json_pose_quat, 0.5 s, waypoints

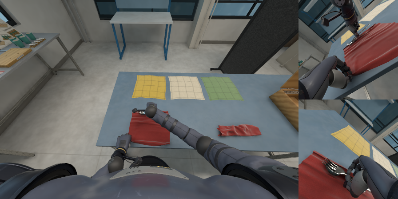R 500 -1 24, 0 0 -100, 100 -3 0, 0, tips 18 37 106, 19 52 108, 7 44 65, -10 42 58, -22 41 53. L 283 132 19, 21 0 -98, -98 2 -21, 0, tips 15 -43 122, 21 -56 125, 4 -55 124, -13 -52 122, -28 -54 109. Base. Head 0 54. Camera 123 0 716, 58 0 -81, 0 -100 0
{"right": {"position": [0.500, -0.001, 0.024], "rotation": [0.000, 0.719, 0.695, 0.002], "gripper": 0.000, "thumb": [0.018, 0.037, 0.106], "index": [0.019, 0.052, 0.108], "middle": [0.007, 0.044, 0.065], "ring": [-0.010, 0.042, 0.058], "little": [-0.022, 0.041, 0.053]}, "left": {"position": [0.283, 0.132, 0.019], "rotation": [0.073, -0.696, 0.710, -0.075], "gripper": 0.000, "thumb": [0.015, -0.043, 0.122], "index": [0.021, -0.056, 0.125], "middle": [0.004, -0.055, 0.124], "ring": [-0.013, -0.052, 0.122], "little": [-0.028, -0.054, 0.109]}, "base": [0.000, 0.000, 0.000], "head": [0.000, 0.948]}

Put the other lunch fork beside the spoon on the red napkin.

{"right": {"position": [0.500, 0.000, 0.013], "rotation": [0.000, 0.718, 0.696, 0.003], "thumb": [0.018, 0.038, 0.106], "index": [0.019, 0.050, 0.108]}, "left": {"position": [0.284, 0.132, 0.019], "thumb": [0.016, -0.048, 0.120], "index": [0.020, -0.050, 0.123], "middle": [0.004, -0.054, 0.124]}, "head": [-0.002, 0.948]}
